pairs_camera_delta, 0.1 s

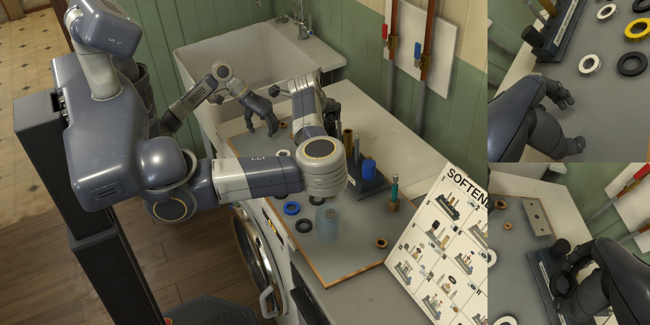R 218 -93 1358, 15 76 64, 47 -62 63, 40, tips 15 17 125, 24 72 125, 6 72 125, -9 40 62, -21 40 56. L 59 -104 1580, 14 76 64, -91 -15 39, 50, tips 15 -14 124, 24 -79 126, 6 -80 125, -10 -40 66, -22 -39 59. Base. Camera 1839, -15 -75 -64

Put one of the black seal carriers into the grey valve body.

R: position x=+37 y=-26 z=-27 rotation rx=+0.0 ry=+0.1 rz=-0.1 grip=-15 thumb thumb_x=+0 thumb_y=+6 thumb_z=-1 index index_x=+0 index_y=-3 index_z=+0 middle middle_x=+0 middle_y=-3 middle_z=-1 ring ring_x=+0 ring_y=+0 ring_z=+0 little little_x=+0 little_y=+0 little_z=+0 | L: position x=+0 y=+0 z=+0 thumb thumb_x=+0 thumb_y=+0 thumb_z=+0 index index_x=+0 index_y=+0 index_z=+0 middle middle_x=+0 middle_y=+0 middle_z=+0 ring ring_x=+0 ring_y=+0 ring_z=-1 little little_x=+0 little_y=+0 little_z=+0 | base forward=+0 left=+0 turn_left=+0.0
